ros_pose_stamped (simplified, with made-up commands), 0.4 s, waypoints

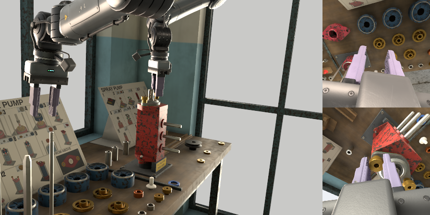R 283 -204 288, 0 0 -100, -94 34 0, 26. L 200 275 276, 6 7 -100, -7 -99 -7, 36. Base. Camera -564 612 452, 70 -69 -18, -69 -72 7
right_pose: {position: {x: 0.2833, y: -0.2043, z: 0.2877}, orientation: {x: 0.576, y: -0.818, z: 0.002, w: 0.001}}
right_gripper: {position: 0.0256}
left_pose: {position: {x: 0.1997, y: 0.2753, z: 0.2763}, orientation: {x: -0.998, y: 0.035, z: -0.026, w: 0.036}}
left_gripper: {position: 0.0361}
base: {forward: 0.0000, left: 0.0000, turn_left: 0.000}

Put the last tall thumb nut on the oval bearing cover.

right_pose: {position: {x: 0.2842, y: -0.2041, z: 0.2867}, orientation: {x: 0.170, y: -0.986, z: 0.002, w: 0.000}}
right_gripper: {position: 0.0158}
left_pose: {position: {x: 0.1998, y: 0.2754, z: 0.2764}, orientation: {x: -0.998, y: 0.036, z: -0.026, w: 0.036}}
base: {forward: 0.0000, left: -0.0001, turn_left: 0.000}
